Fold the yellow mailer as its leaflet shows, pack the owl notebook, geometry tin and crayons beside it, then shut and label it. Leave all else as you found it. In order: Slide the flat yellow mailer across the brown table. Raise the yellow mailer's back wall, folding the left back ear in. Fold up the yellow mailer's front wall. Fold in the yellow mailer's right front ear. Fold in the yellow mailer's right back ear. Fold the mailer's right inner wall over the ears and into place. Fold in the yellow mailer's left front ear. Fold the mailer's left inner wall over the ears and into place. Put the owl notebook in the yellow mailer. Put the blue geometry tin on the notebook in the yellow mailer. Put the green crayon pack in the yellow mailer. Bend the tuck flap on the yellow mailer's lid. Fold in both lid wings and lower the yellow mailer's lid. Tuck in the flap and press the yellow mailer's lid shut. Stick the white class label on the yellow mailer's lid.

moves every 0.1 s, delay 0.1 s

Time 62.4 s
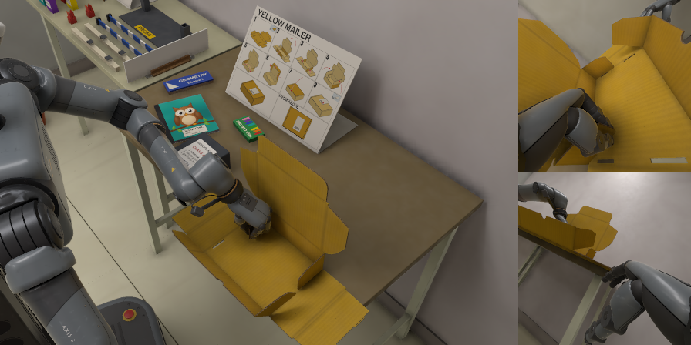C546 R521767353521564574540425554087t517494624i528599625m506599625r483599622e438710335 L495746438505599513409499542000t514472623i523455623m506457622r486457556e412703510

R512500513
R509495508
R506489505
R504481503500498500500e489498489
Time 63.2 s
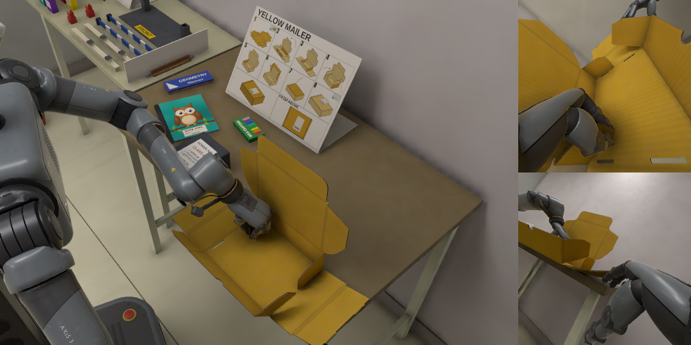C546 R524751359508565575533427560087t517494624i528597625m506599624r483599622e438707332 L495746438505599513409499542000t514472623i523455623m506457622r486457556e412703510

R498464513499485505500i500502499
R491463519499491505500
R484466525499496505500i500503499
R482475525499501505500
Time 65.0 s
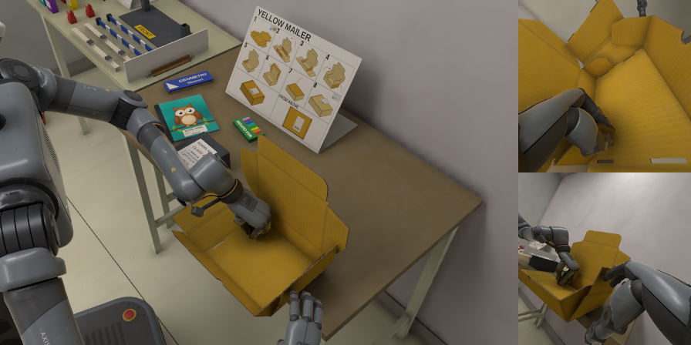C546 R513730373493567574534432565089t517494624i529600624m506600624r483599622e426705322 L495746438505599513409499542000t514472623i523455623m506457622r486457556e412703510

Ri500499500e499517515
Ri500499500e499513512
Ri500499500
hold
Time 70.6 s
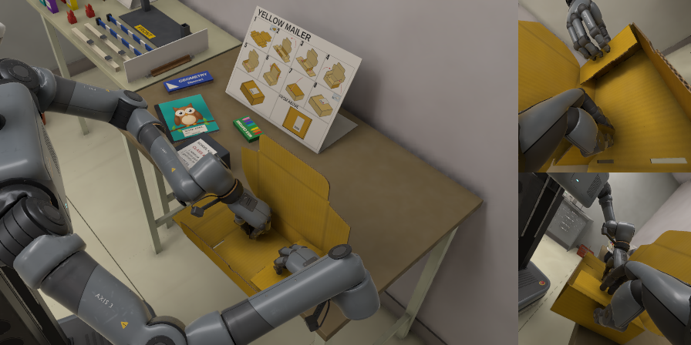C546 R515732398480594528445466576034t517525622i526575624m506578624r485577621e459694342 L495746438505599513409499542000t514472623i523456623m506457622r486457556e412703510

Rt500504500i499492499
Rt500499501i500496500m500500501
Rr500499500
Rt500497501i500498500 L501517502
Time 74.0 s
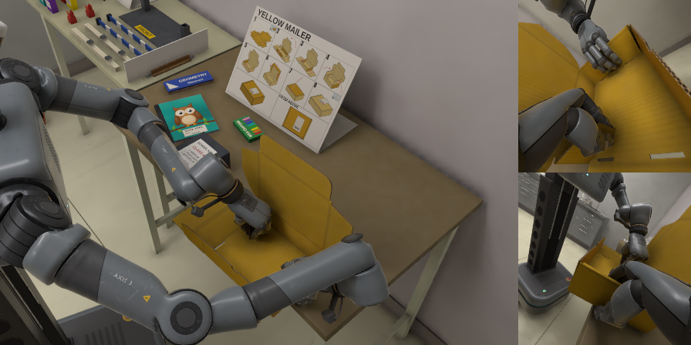C546 R518745396472596509436474573030t517530623i526576625m506578625r485578622e468689357 L496746438506599514410499543000t515472623i523455623m506457622r486457555e412702511

R503500498503500502500i500499500
R502500499t500502500i500499500m500498499r500499499
Ri500499500
Rt500502500
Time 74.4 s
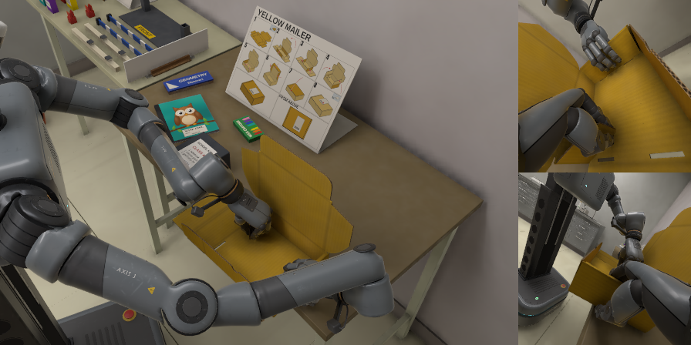C546 R518745396469594513437469572028t517533623i526578625m506579625r485579621e469689358 L496746438506599514410499543000t515472623i523455623m506457622r486457555e412702511

Ri500499500m500499499r500499500
hold
Rt500502501r500499500
Ri500499500m500499500r500499500
Rt500502500
Rt500505500
Ri500499500m500499500r500499500
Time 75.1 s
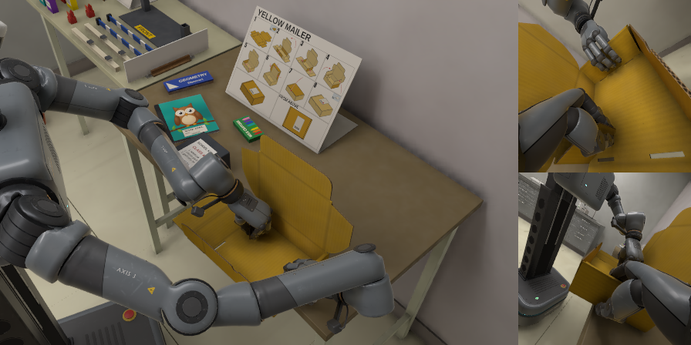C546 R518745396469594513437469572027t517535624i526578625m506579625r484580621e469689358 L496746438506599514410499543000t515472623i523455623m506457622r486457555e412702511

Rt500504500
Rt500505500
Rt501511496i499492499m500495499r500498499
Rt503523489i499485497m500491498r500496499
Rt505532482i498479495m500488497r500494499
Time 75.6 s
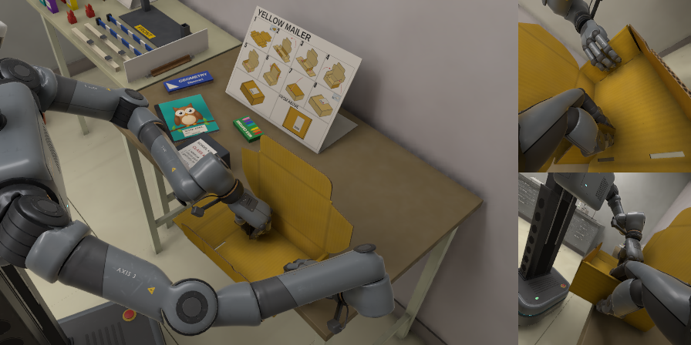C546 R518745396469594513437469572021t517540624i526578625m506579625r484580621e469689358 L496746438506599514410499543000t515472623i523455623m506457622r486457555e412702511

Rt505530483
Rt505530484m500488497
Rr500494499 Lt499487497
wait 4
R501500504498502493500t503516494i499490499m500494499r500497500
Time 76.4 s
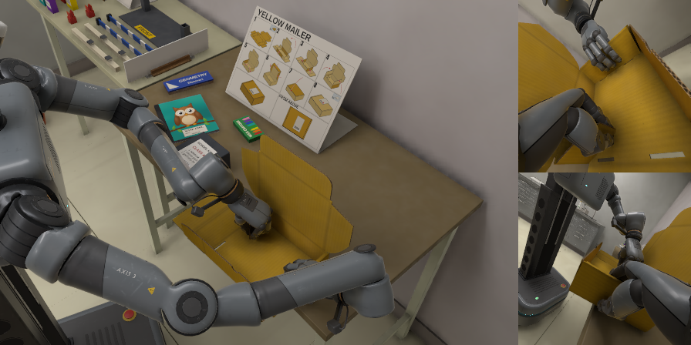C546 R518745396469594513437469572019t516541623i526576625m506578625r485579621e469689358 L496746438505599513410499543000t515472623i523455623m506457622r486457555e412702511

R499500507496504486500t500501500i500499500m500499500r500500501
R497501509496505484500t500499500i500502500m500501500r500501500 Lt503486496
R497502510497505485500i500503500m500503500r500502500
R498502508498503491500t500501499i500504500m500503500r500503499
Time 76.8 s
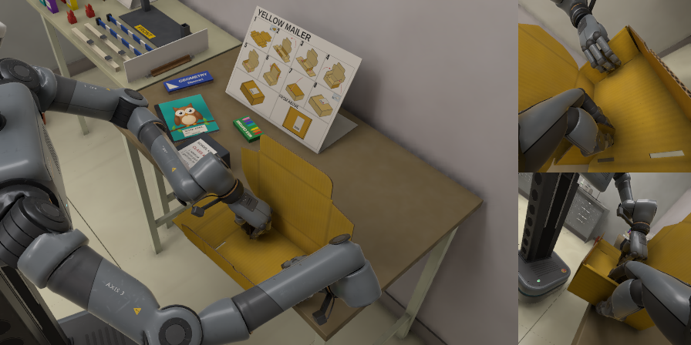C546 R518745398491599508437488577028t516534625i526577625m506579625r484580621e461691344 L496746438505599513409499543000t515472623i523455623m506457622r486457555e412702511

Ri500503500m500503500r500503500
R501502503501500500500t500506498
Rt500507497r500501500
Rt500508497
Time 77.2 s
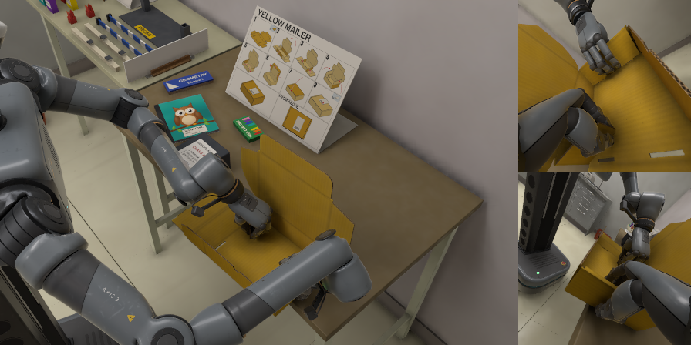C546 R518745399494600508438490578033t517532624i527580624m506582625r484583621e460692342 L496746438506599514409499543000t515472623i523455623m506457622r486457555e412702511

Rt500503498i500497500r500497500
R501502502t500500499i500495500r500495500
R502502501t501506498i500497500m500498500r501493500
R503501500t502520493i499492499m500494499r500498500
R503501499t504532486i499486497m500491498r500497500
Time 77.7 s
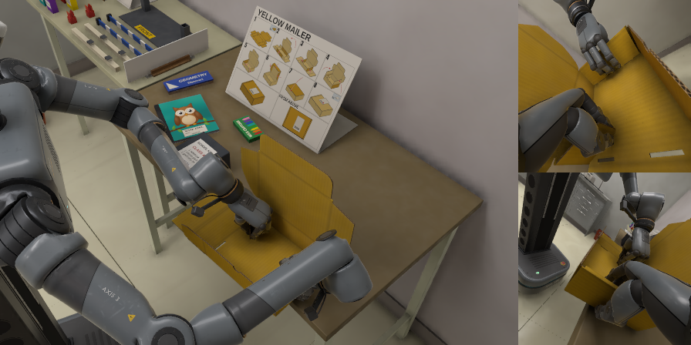C546 R518745399494599508438490577028t517533623i526577624m506580624r485579621e460692343 L496746438506599514409499543000t515472623i523455623m506457622r486457555e412702511

R502501499t504532486i499484497m500491498r500495499
R501500501i499484497m500493499r500495499
R502500501r500494499
R502501500m500493498
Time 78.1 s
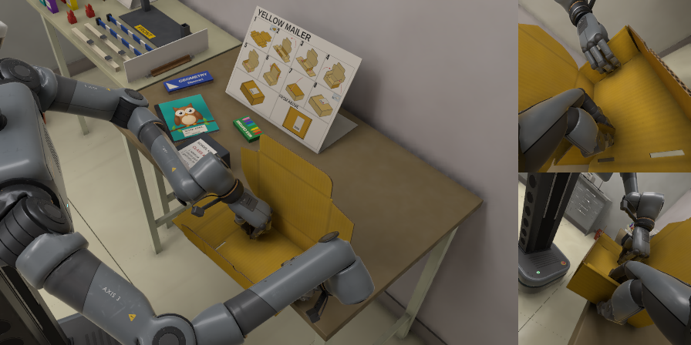C546 R519745398494599508438490577020t517538622i526574624m506577624r485579621e461692343 L496746438506599514409499542000t515472623i523455623m506457622r486457555e412702511

R502501499i499484496m500493498
R502500499
R502500499t504527487i499483496m500492498
hold
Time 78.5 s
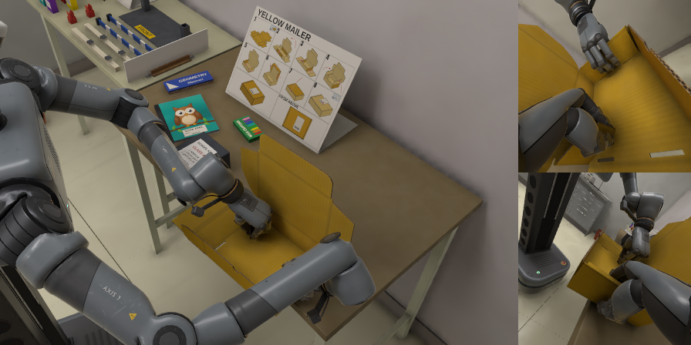C546 R519745398494599508438489577017t517540622i526573624m506576623r485578621e461692343 L496746438506599514409499542000t515472623i523455623m506457622r486457555e412702511

hold
hold
Ri499484496m500492498r500495500
hold
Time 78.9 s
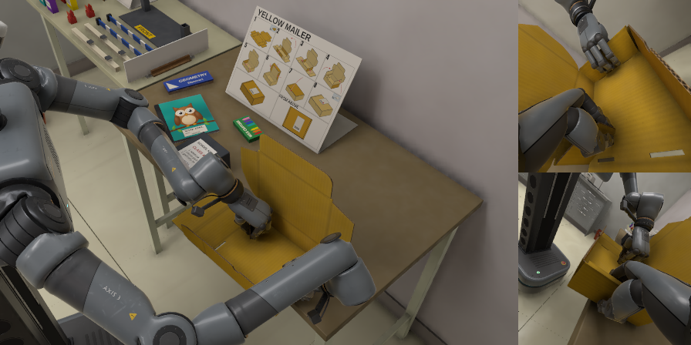C546 R519745397494599508438489577015t517541622i526572624m506575623r485577621e461692343 L496746438506599514409499542000t515472623i523455623m506457622r486457555e412702511

R500500500
R499499500t504526487m500493499r500494499
hold
hold
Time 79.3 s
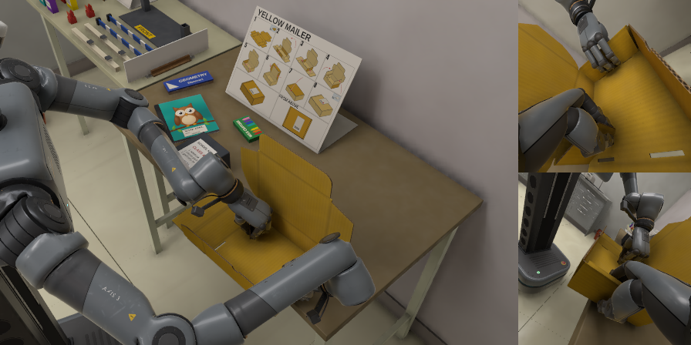C546 R519745397494599508438490577014t517541622i526571624m506573624r485575621e460691343 L496746438506599513409499542000t515472623i523455623m506457622r486457555e412702511

hold
hold
hold
hold
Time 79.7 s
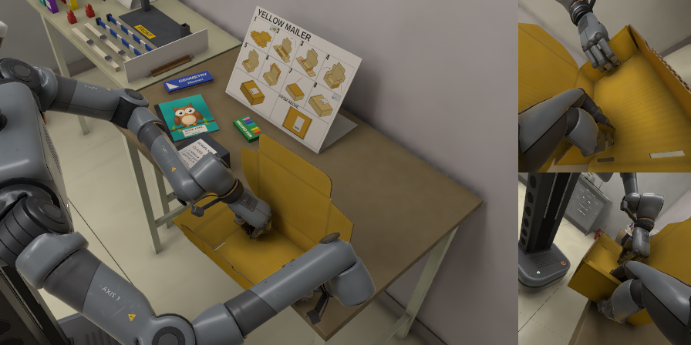C546 R519745397494599508438490578014t517541622i526570624m506573624r485575621e460691343 L496746438506599513409500542000t515472623i523455623m506457622r486457555e412702511

hold
R499499503t502515494i499492498m500497499r500497500
R497499505t500501500i500499500m500499500r500499500
R496499506t500499500i500501500m500501500r500501500
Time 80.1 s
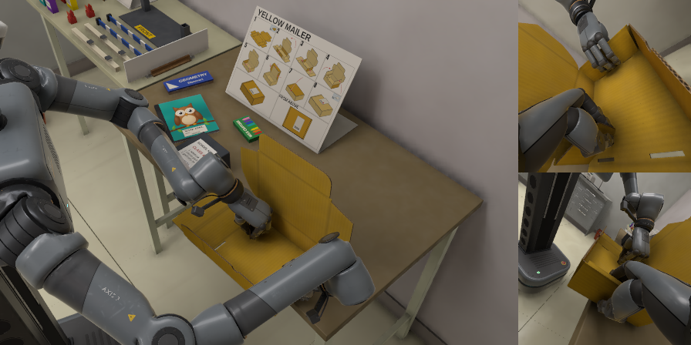C546 R518745397494599508438490578015t517539623i526569624m506572623r485574621e460692342 L496746438506599513409499542000t515472623i523455623m506457622r486457555e412702511

R496499507t500500499i500503500m500503500r500503500
R498500506t501502498i500504500m500504500r500504500
Rt501504498i500504500m500504500r500504500
Rt501506498i500501500m500501500r500501500
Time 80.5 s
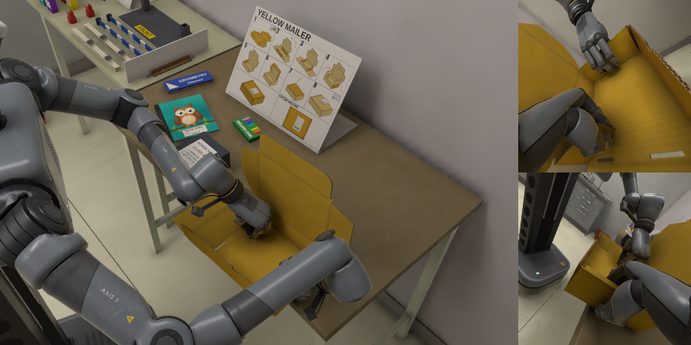C546 R517744399494599508438490578026t516531623i526573624m506575624r485577621e460692342 L496746438506599513409499543000t515472623i523455623m506457622r486457555e412702511

Rt501508498i500498500m500498500r500499500
Rt500499500i500500501m500499501r500498500
R501500502i500497501m500497501r500495500
R502500501t500499500m500496501
R502501499t500499500i500495500m500495500r500495500
